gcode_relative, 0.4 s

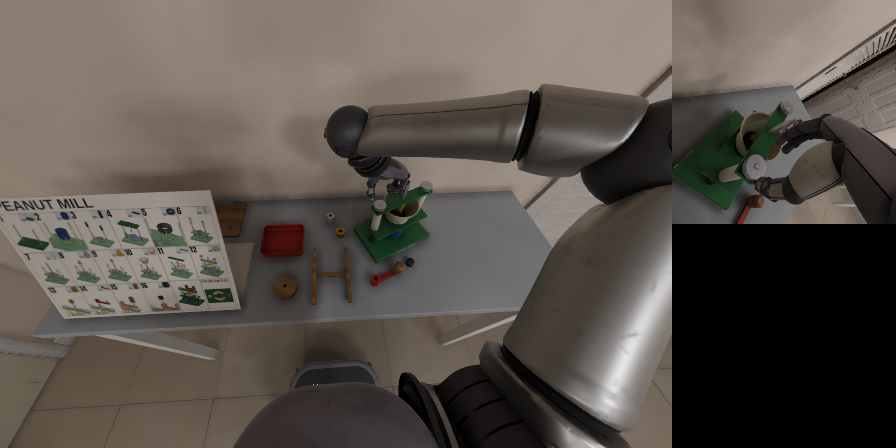R 460 -133 214, -1 0 -100, 31 -95 0, 40, tips 13 13 104, 20 65 105, 6 66 105, -9 34 55. Base. Head -4 54. Camera 124 -6 574, 59 -4 -81, -7 -100 0

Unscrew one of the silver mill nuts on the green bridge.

G91 G1 X-0.1 Y1.2 Z-16.6 A0.0 B0.0 C0.0 S40.2
